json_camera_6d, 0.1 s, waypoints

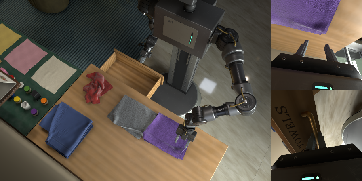R 42 -216 2117, -41 86 32, 39 -15 91, 12. L 274 319 1572, -21 76 61, 87 43 -25, 56. Base. Camera 2482, -3 -45 -89
{"right": {"position": [0.042, -0.216, 2.117], "rotation": [-0.825, -0.494, 0.275, 0.392, -0.148, 0.908], "gripper": 0.012}, "left": {"position": [0.274, 0.319, 1.572], "rotation": [0.457, -0.477, 0.751, 0.865, 0.433, -0.252], "gripper": 0.056}, "base": [0.000, 0.000, 0.000]}

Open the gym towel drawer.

{"right": {"position": [0.050, -0.227, 2.122], "rotation": [-0.827, -0.489, 0.276, 0.395, -0.158, 0.905], "gripper": 0.000}, "left": {"position": [0.275, 0.318, 1.572], "rotation": [0.461, -0.476, 0.749, 0.864, 0.435, -0.255], "gripper": 0.056}, "base": [0.000, 0.000, 0.000]}
